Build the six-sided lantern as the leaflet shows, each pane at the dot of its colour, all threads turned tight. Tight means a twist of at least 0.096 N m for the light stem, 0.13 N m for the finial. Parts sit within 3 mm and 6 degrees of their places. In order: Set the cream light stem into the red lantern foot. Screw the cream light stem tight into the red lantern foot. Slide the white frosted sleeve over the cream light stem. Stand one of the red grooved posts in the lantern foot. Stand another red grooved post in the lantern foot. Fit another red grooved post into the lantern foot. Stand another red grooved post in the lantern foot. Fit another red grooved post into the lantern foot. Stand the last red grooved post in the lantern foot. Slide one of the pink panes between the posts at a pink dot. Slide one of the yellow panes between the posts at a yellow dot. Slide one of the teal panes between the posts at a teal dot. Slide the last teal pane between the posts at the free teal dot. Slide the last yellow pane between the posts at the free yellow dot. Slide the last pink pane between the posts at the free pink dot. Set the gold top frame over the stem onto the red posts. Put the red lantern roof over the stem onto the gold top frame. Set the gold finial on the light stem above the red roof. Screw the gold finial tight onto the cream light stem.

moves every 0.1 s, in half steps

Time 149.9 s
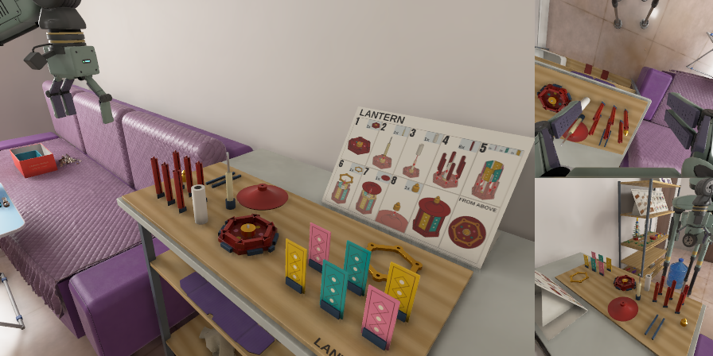C527 R403551416500600500410500543120e320525419

R500500500500500500460
R506502502500496500460
R515504506500492500460
R532508511500484500460
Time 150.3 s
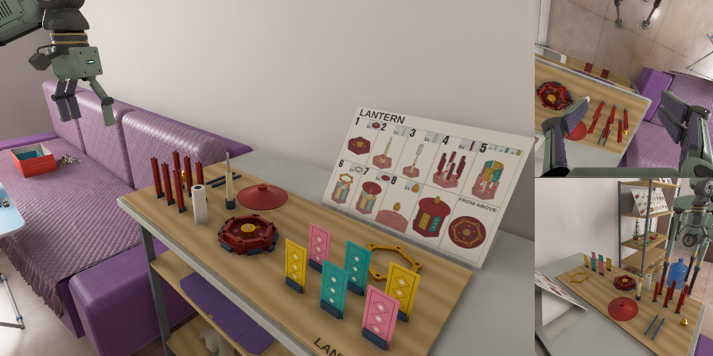C527 R404552416500600500408500540106e321525419

R546512515500476500460
R558516519500470500460e549494511
R565518522500466500460e559508520
R571520524501464498463e563508518
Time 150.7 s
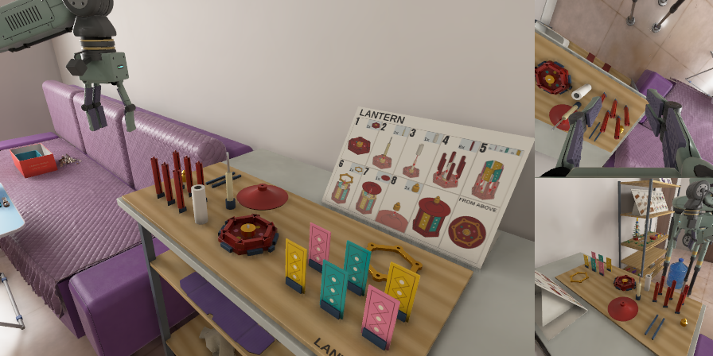C527 R417555421500600499402500518065e330524421

R573520525501462498500e568516522
R571520524501462498500e568516519
R571520524500462500500e565508509
R573520525501462498500
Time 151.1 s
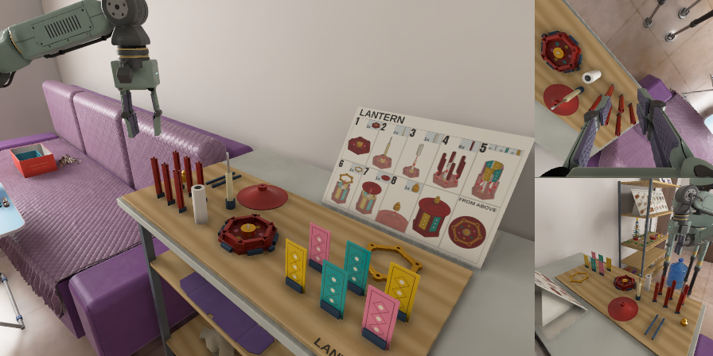C527 R432559426499600499400499491042e344526425

R571518524501462498500
R570518526501462498500
R573518525501462498500e571518504
R573520525503462500500e573528505
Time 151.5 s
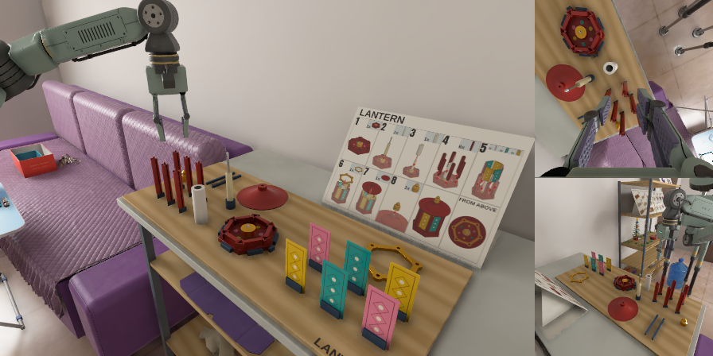C527 R446563432500600499406500465042e358527425

R571522524501462498500
R571520524501462498500
R571518524501462498500
R573518525500462500500
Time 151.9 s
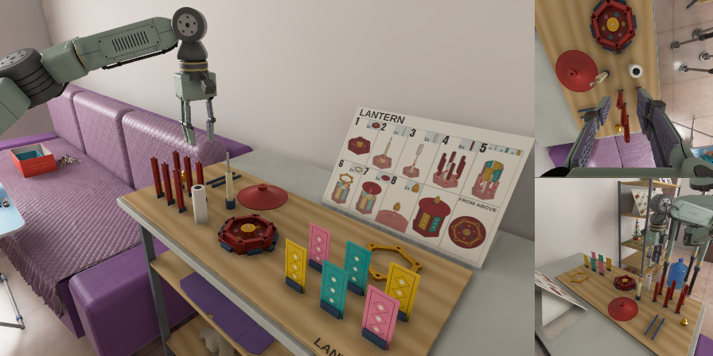C527 R459567436500600500417500444042e373531424

R570520526501462498500
R565518522501466498500
R553516518503472500500
R538516512503480500500
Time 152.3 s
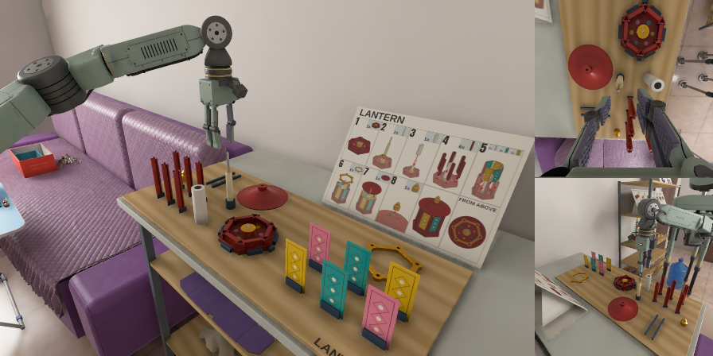C527 R473571441499600500435499424042e388534419

R523518509501488498500
R511514505501494498500
hold
hold
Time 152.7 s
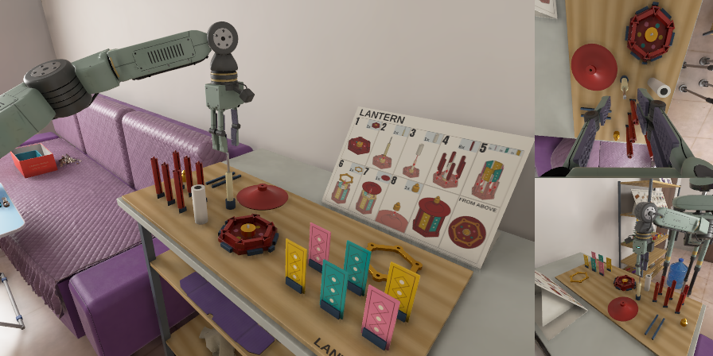C527 R475573442500600500438500422042e391535418

hold
hold
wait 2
R500516500
R500532500
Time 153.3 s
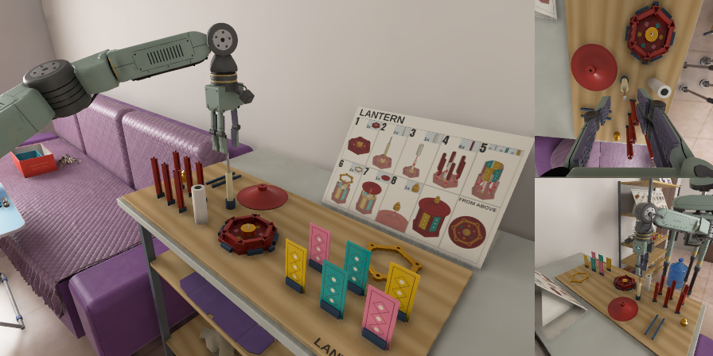C527 R475575442500600500438500422042e391536418

R499552502
R497560500
R498566499
R500566500
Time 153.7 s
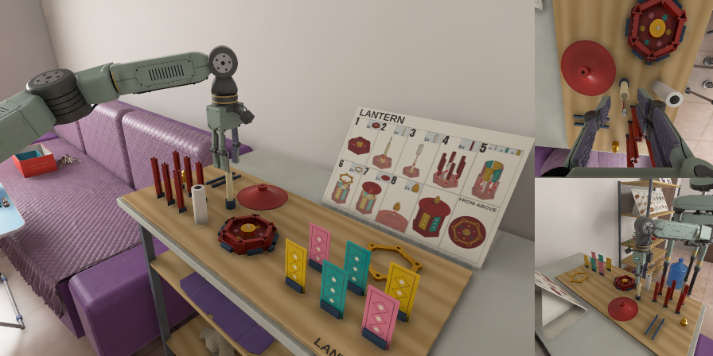C527 R475587442500600500438500422042e388540422

R500566500
R500562500498500499460
R498548499498500499460
R497532500500500500460
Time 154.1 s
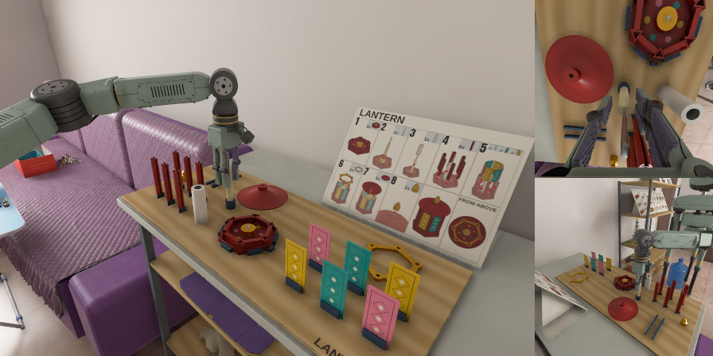C527 R475598442500600500438500422037e386546425

R500516500500500500463
hold
hold
hold
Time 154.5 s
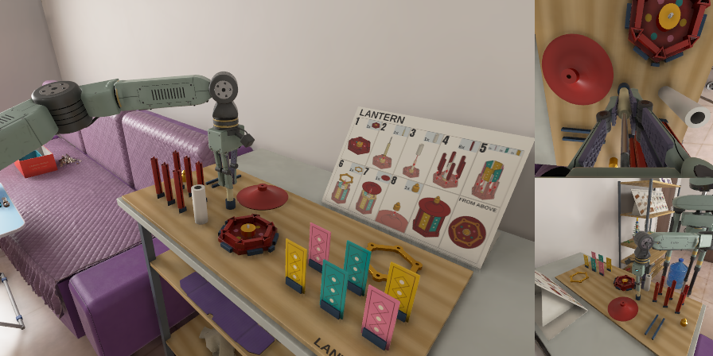C527 R475600442500600500438500422016e386547425

hold
hold
R500482500
R500462500
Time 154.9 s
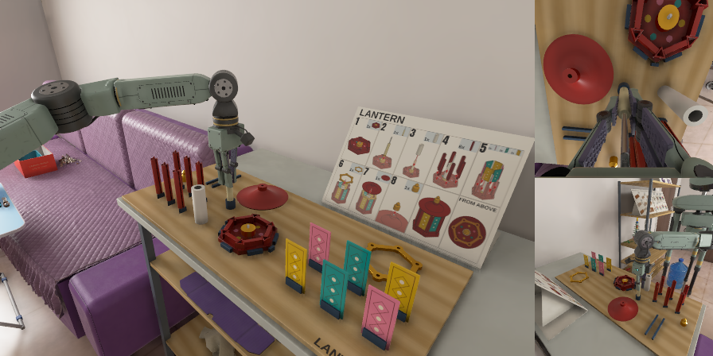C527 R475598442500600500438500422016e386547425

R502438497500496500500
R504426491500490500500
R508426479500478500500
R512438467502468501500
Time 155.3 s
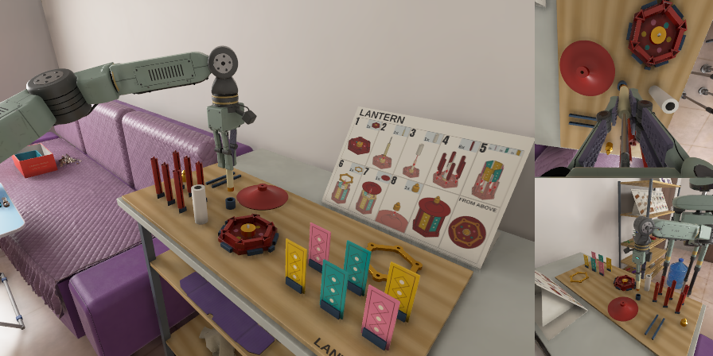C527 R476586440500600500444500417016e388540422

R518456454500462500500
R522472445500460500500
R525486434500460500500
R527494428500460500500
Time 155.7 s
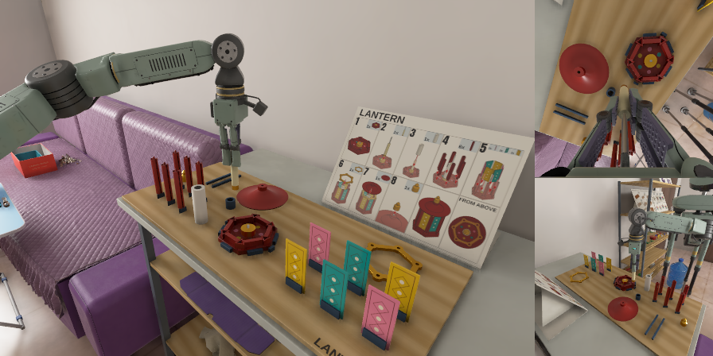C527 R481579427500600500472500404016e392536418

R527500428500460500500
R529504429499458502500
R526512433499458502500
R523522440498460499500
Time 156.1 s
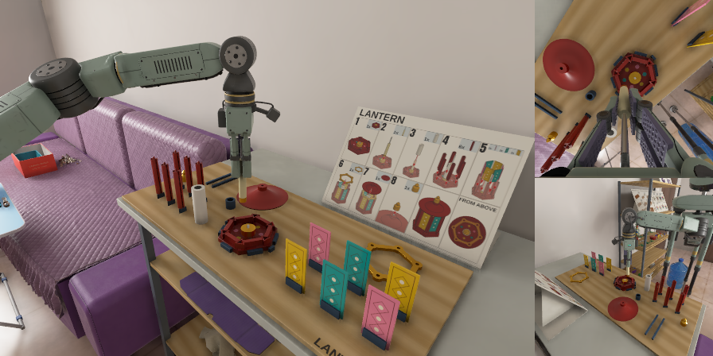C527 R486580415499600500497500400016e397534413

R517534456500464497500
R512540467500470500500
R508536479500478500500
R504526488500488500500
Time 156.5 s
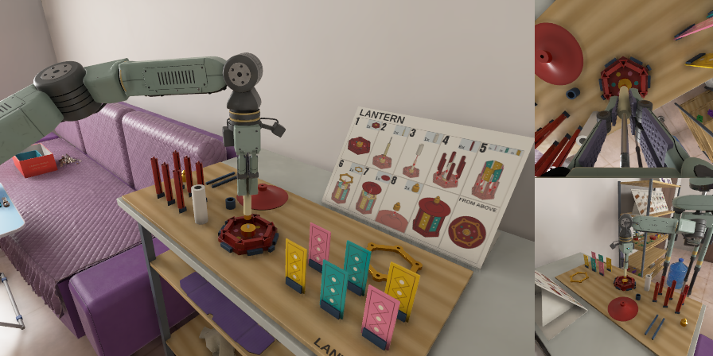C527 R489587407500600500519500402016e399536413

R501514496498494499500
hold
hold
hold
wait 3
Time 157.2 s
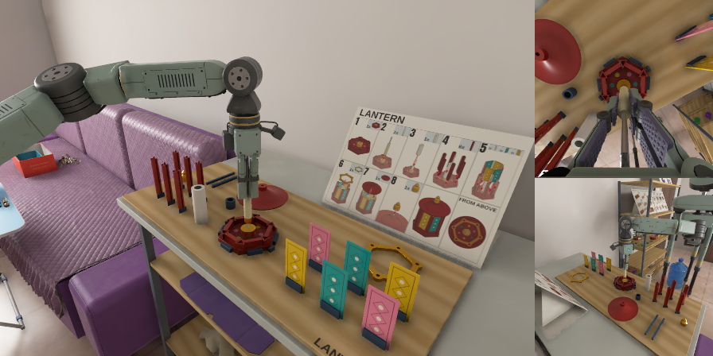C527 R489589407500600499522499402016e399537413

R500508500502500501500
R500518500
R500522500
R499516502500508500500
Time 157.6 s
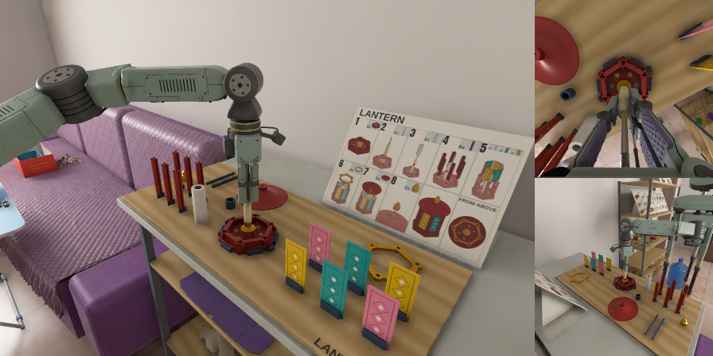C527 R489592407500600500522500402016e399538414

R500508500500546500500
R500502500500586500500
R500500500500610500500
R500500500500614500500
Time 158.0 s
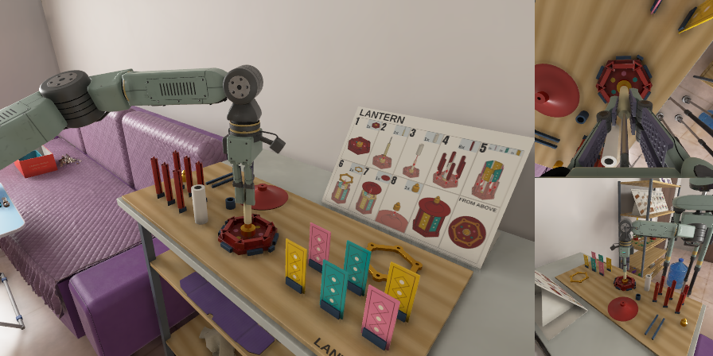C527 R489593407500600500462500408016e399540415

R500500500500616500500
R500500500500614500500
R500500500500614500500
R500500500500616500500
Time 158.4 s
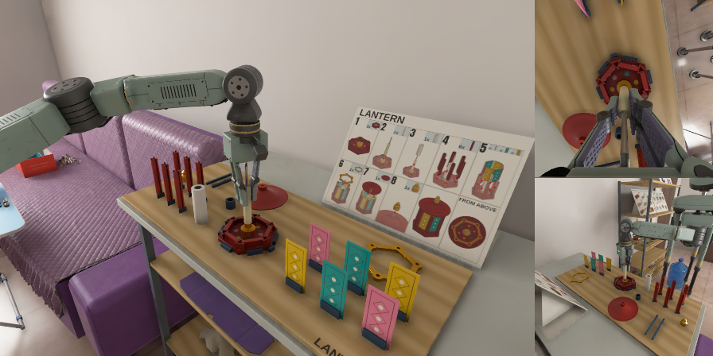C527 R489593407500600500411500455016e400544416

R500500500499616502500
R498500499499616502500
R498500499500614500500
R498500499500616500500
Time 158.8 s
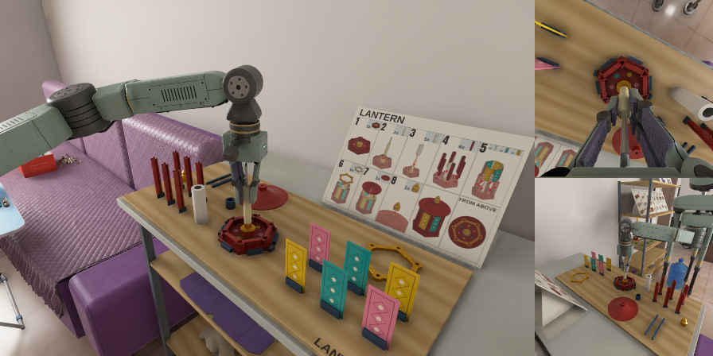C527 R489593407500600500410500544016e400547417

R500500500500614500500
R500500500500614503500
R499500502500616500500
R499500502500608500500
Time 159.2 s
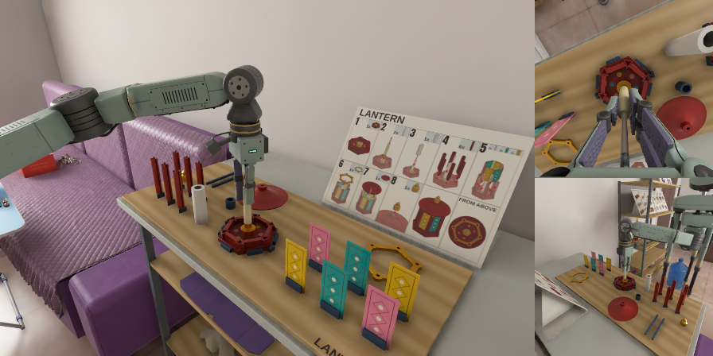C527 R489593407500600500461500592016e401549417

R499500502500570500500
R500500500502528501500
hold
hold
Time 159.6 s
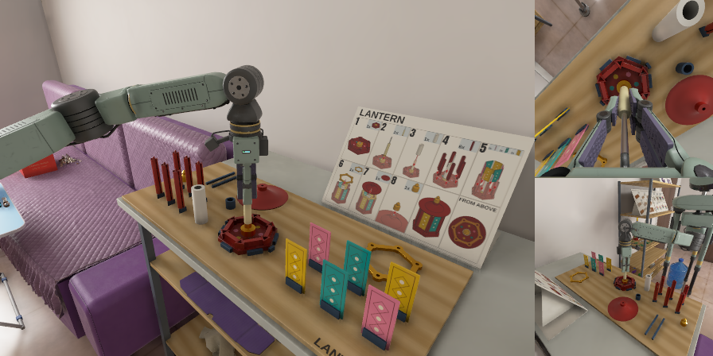C527 R489593406500600500492500600016e401550417

R499500502500500500512
hold
hold
hold
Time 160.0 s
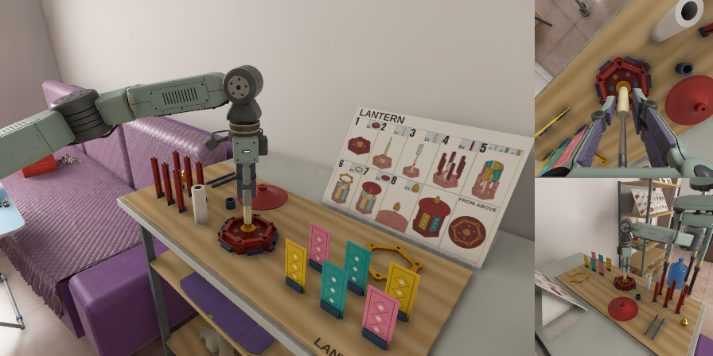C527 R489593407500600500492500600027e401550417

hold
hold
R500500500500492500500
R500500500500454500500
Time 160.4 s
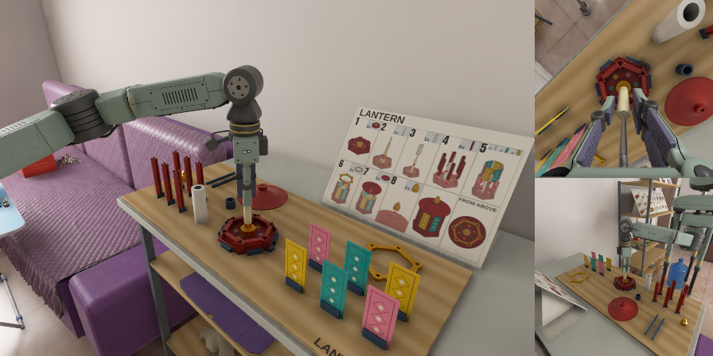C527 R489593407500600500490500600028e401550417

R500500500500412500500
R500500500500388500500
R500500500500384500500
R500500500500386500500
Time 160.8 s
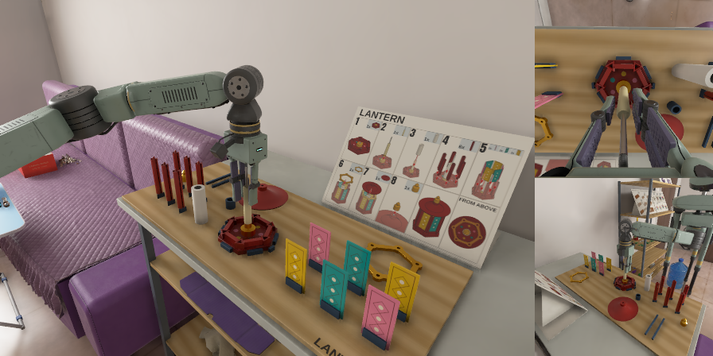C527 R489593407500600500429500570028e401548417

R500500500500382500500
R500500500500384500500
R500500500500384500500e496480495
R500500500500386500500
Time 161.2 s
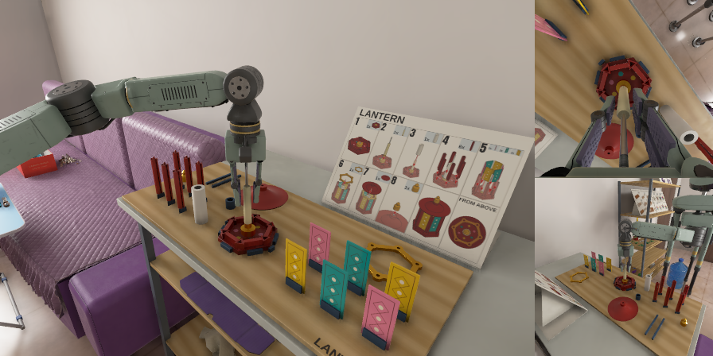C527 R489593407500600500401500485028e400545416

R500498500501382498500
R500498500501382498500
R500500500500384500500
R500500500500384500500
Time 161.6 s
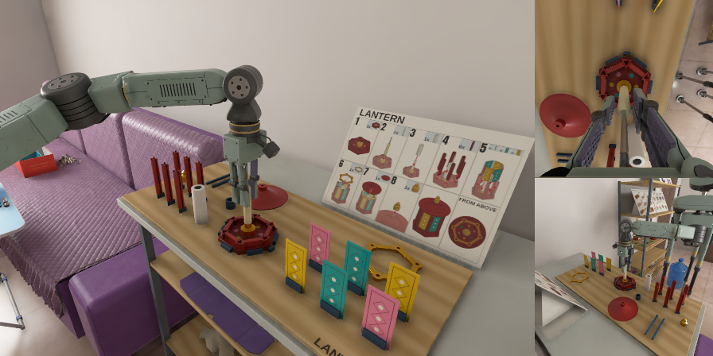C527 R489593407500600500444500417028e399542415

R501500498500382500500
R500500500500384500500
R500500500500382500500
R500500500500384500500e498494499
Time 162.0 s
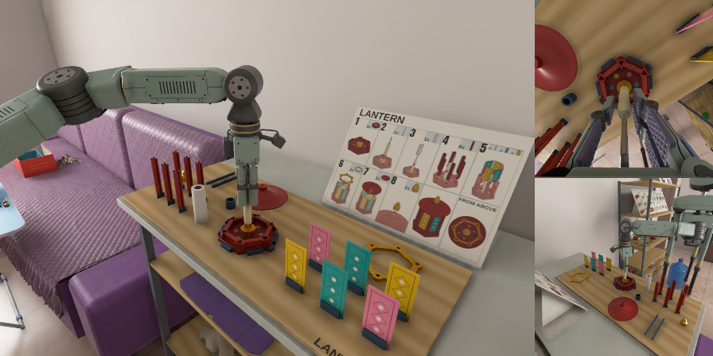C527 R489593407500600500524500403028e399538414

R500500500500384500500e499502502
R500500500500386500500
R500500500500386500500e500500500
R500500500500384500500e499504502
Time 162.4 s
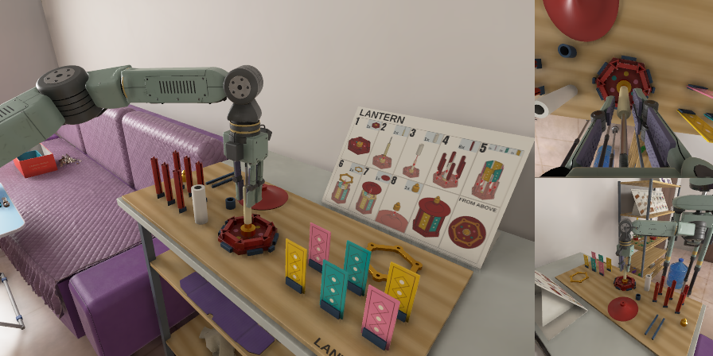C527 R489593407500600500581500442028e399538414

R500500500500382500500
R500502500500382500500e500494497
R500498500502384501500e502506501
R500500500502384501500
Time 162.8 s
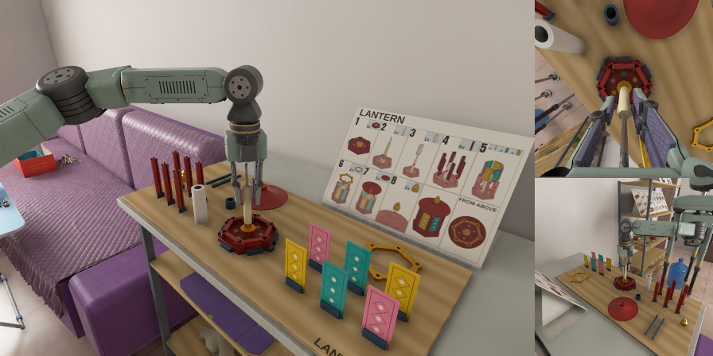C527 R489593407500600500595500531028e399538414

R500500500500384500500
R500500500501384498500
R500498500501392498500
R500500500500428500500
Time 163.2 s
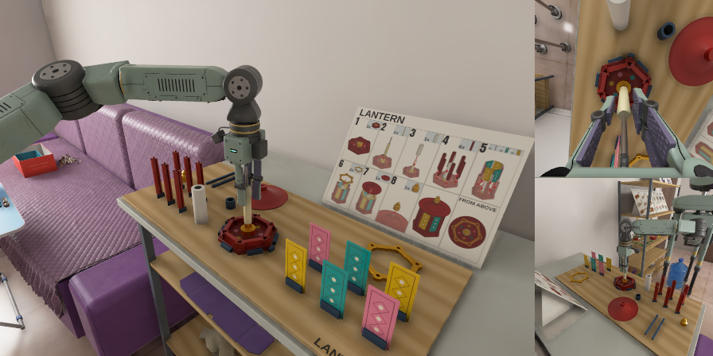C527 R489593407500600501546499589028e399536413

hold
R500500500500496500500
R500500500500500500472
hold
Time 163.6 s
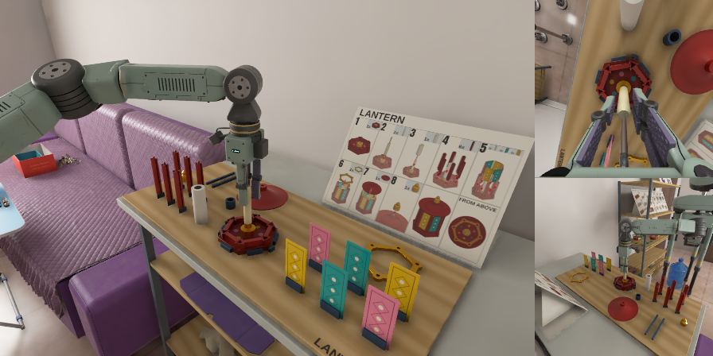C527 R489593407500600500542500591027e399535412

hold
hold
hold
hold
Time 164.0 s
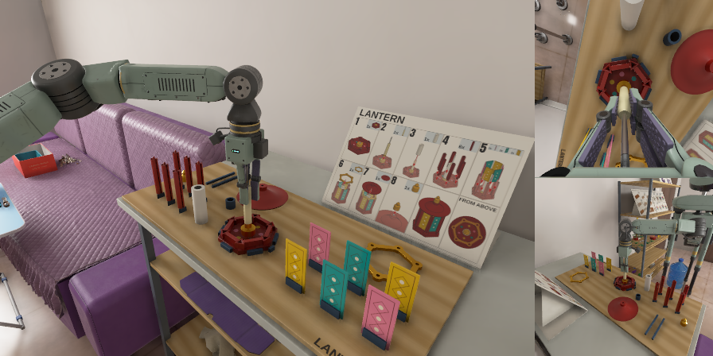C527 R489593407500600500542500591016e399535412

hold
hold
R500500500500546500500
R500500500500592500500
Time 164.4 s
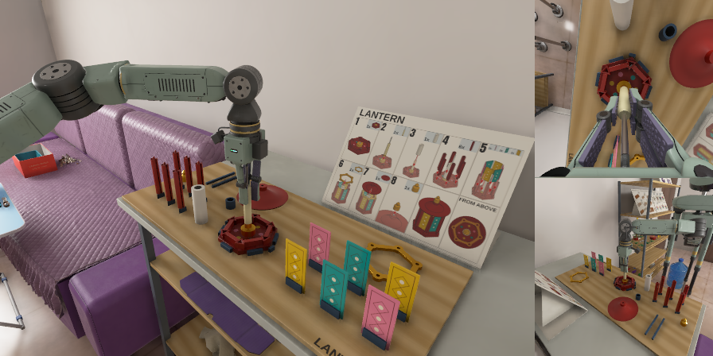C527 R489593407500600500560500580016e399535413

R500500500500616500500
R500500500499614502500
R500500500499616502500
R500500500499616502500
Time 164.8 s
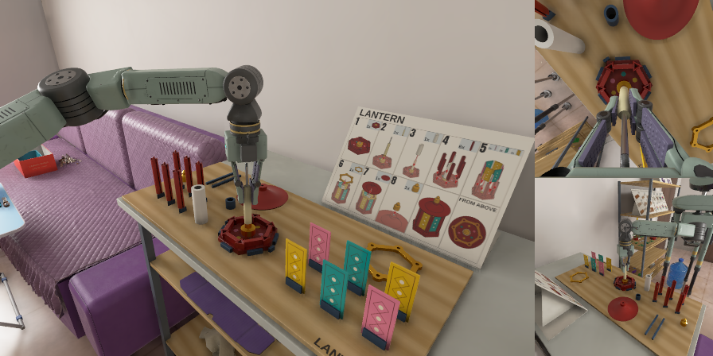C527 R489593407500600500599500511016e399539414

R500500500500616500500
R500500500500614500500
R500500500500614500500
R500500500499616502500
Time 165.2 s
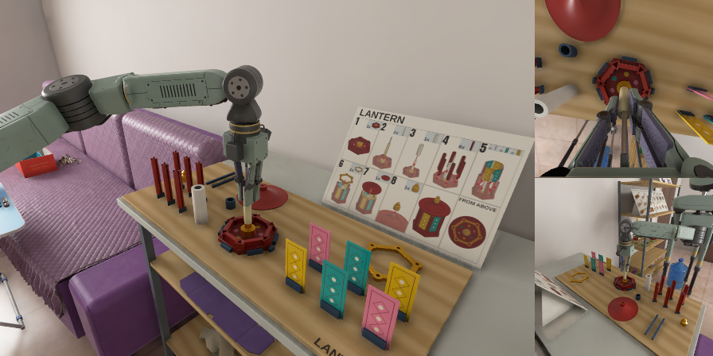C527 R489593407500600500576500435016e400543416

R500500500499618502500
R500500500500618500500
R498500499500614500500
R500500500500616500500
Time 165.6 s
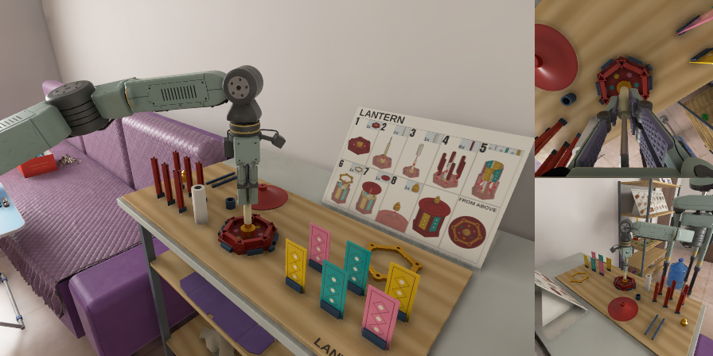C527 R489593407500600500514500401016e400545416

R500500500500616500500
R500500500500616500500
R498500499500616500500
R500500500500618500500
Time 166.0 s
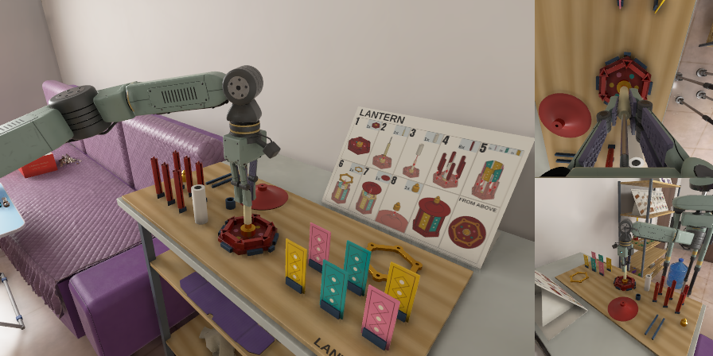C527 R489593407500600500430501429016e400548417

R499500502499616502500
R499500502499618502500
R498500499500618500500
R500500500500616500500
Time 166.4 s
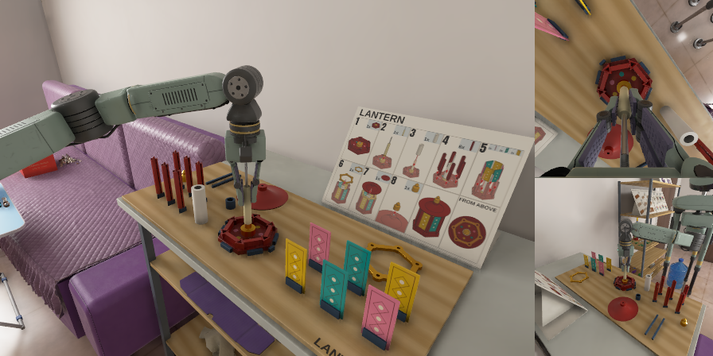C527 R489593407500600500400500504016e401550417

R499500502502616501500
R499500502502618501500
R499500502500616500500
R499500502500616500500
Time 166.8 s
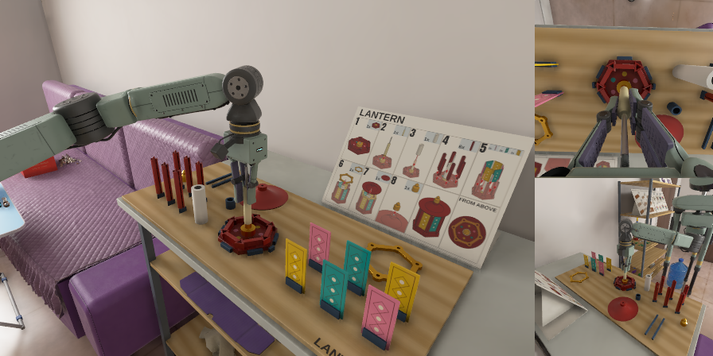C527 R489593407500600500435501576016e401552417

R500500500502616501500
R500502500502608501500
R500500500500570500500
R499500502500528500500
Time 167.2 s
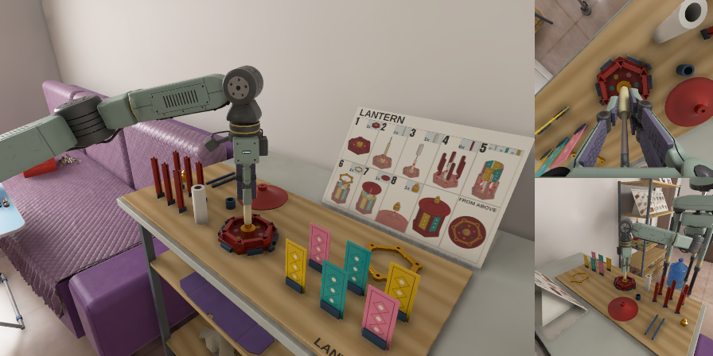C527 R489593407500600500491500600016e402553417

hold
hold
R500500500500500500512
hold
hold
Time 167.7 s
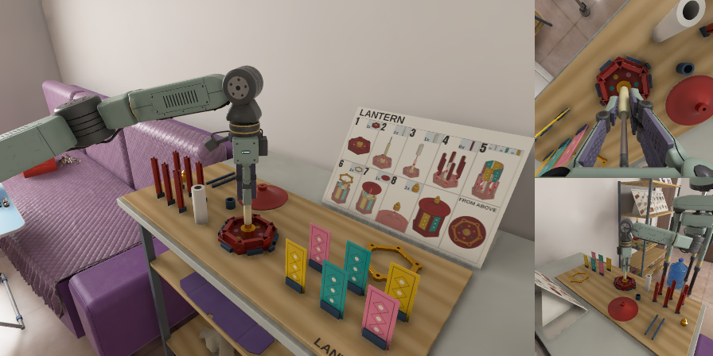C527 R489593407500600500492500600017e401553418

R500500500
hold
hold
R500500500500474500500
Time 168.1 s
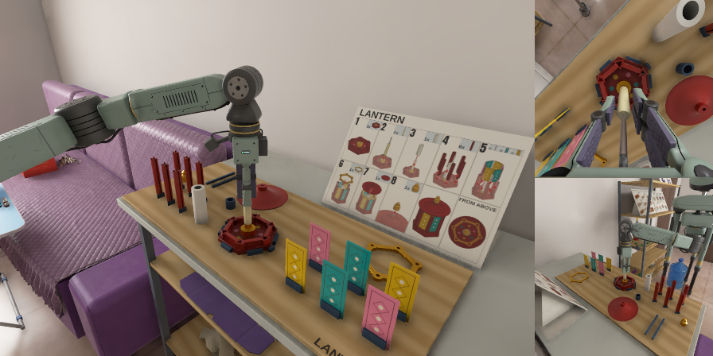C527 R489593407500600500492500600028e401553418

R500500500500432500500
R500500500500398500500
R500500500500386500500
R500500500500382500500
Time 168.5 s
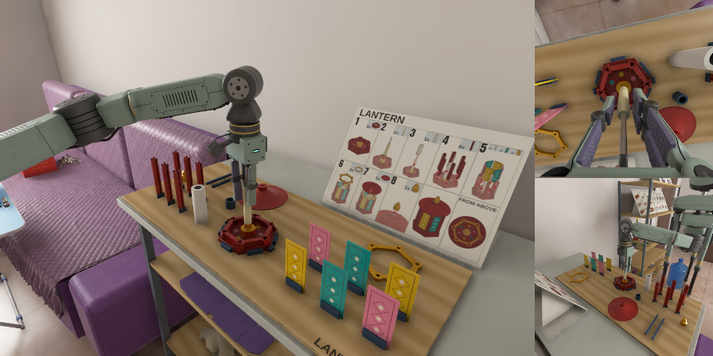C527 R489593407500600500436500577028e401551417

R500500500500382500500
R500500500500386500500e500498500
R500500500500382500500
R500500500500382500500
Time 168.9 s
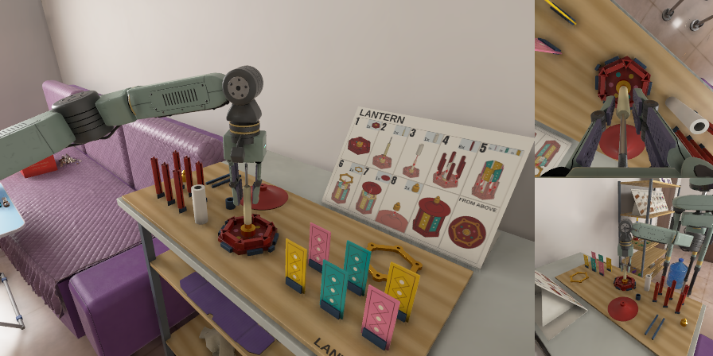C527 R489593407500600500400500504028e401550417

R500500500500386500500
R500500500500382500500
R500500500500382500500
R500500500500386500500
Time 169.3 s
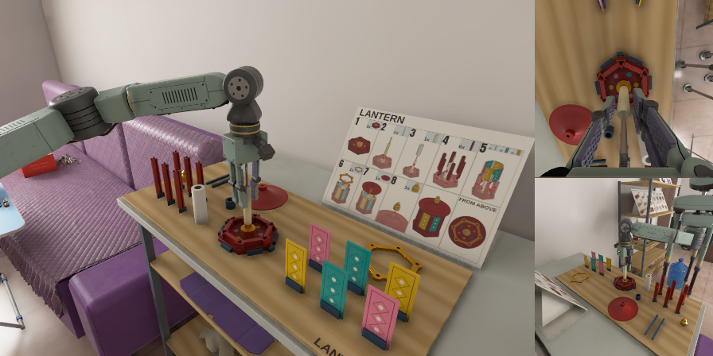C527 R489593407500600500429500430028e401548417

R500500500500386500500
R500500500500382500500
R500498500500382500500
R500500500500386500500
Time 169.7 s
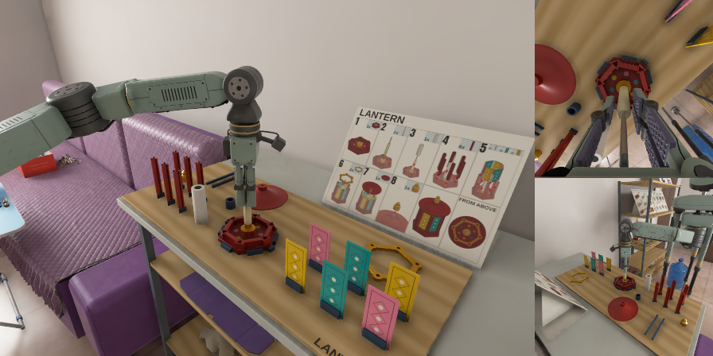C527 R489593407500600500493500400028e400546416

R502500501500384500500
R500500500500382500500
R500498500500382500500
R500500500500384500500
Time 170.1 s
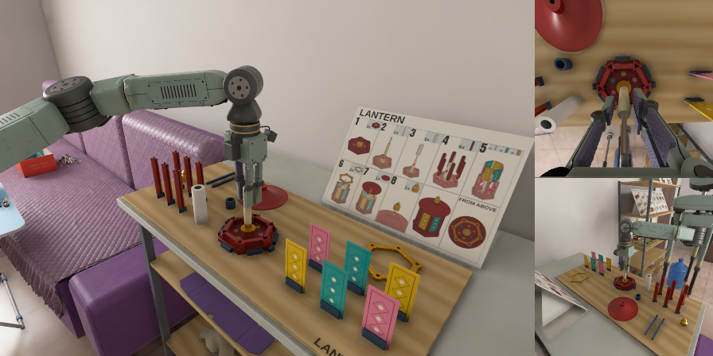C527 R489593407500600500575500434028e400543416

R500500500502384501500
R500500500502384501500
R500500500500382500500
R500500500500384500500e498490496
